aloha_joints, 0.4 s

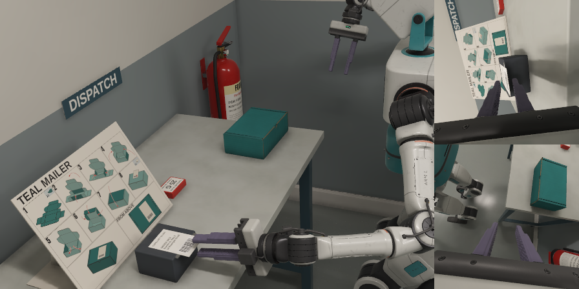R joints 136 79 -111 118 -57 85 -50, 370 -262 992, 13 42 -90, 99 1 14, 44. L joints 155 132 -129 83 -71 43 -150, 454 684 883, 98 2 -21, -21 0 -98, 30. Torso joints 256. Base. Camera -100 1562 1698, 43 -78 -47, -89 -44 -9
[2.703, 2.304, -2.248, 1.444, -1.233, 0.759, -2.623, 0.23, 2.369, 1.380, -1.940, 2.065, -0.995, 1.477, -0.875, 0.35, 0.256, 0.000, 0.000, 0.000]

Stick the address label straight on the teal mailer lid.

[2.748, 2.276, -2.303, 1.410, -1.229, 0.735, -2.627, 0.23, 2.369, 1.380, -1.939, 2.065, -0.995, 1.478, -0.875, 0.35, 0.256, 0.000, 0.000, 0.000]
